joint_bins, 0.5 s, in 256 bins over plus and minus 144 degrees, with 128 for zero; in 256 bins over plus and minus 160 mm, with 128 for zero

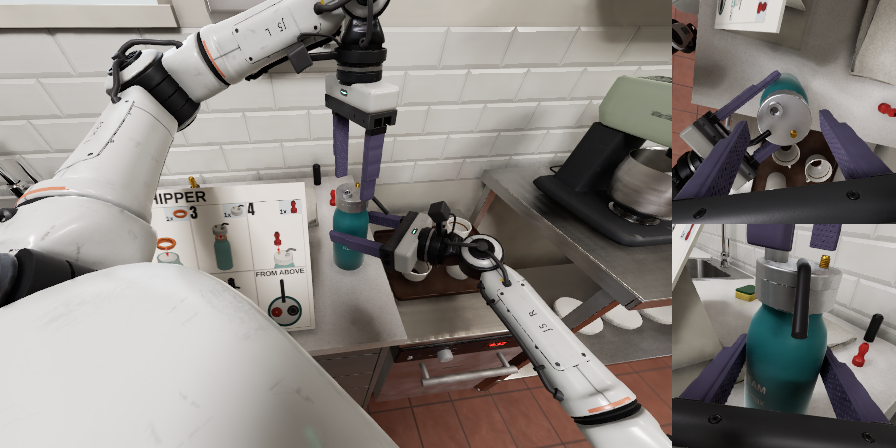R joints 55 -5 -64 65 -70 44 -65, 434 303 1020, -15 97 -21, 99 16 -1, 78. L joints 112 55 -86 99 -74 110 -152, 435 293 1136, 0 0 -100, 32 95 0, 81. Torso joints 390. Base. Head 43 41. Camera 132 57 1367, 55 51 -66, 68 -73 0

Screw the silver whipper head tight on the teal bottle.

128 128 128 128 128 128 128 133 133 128 122 128 130 125 184 162 128 128 128 128 128 128
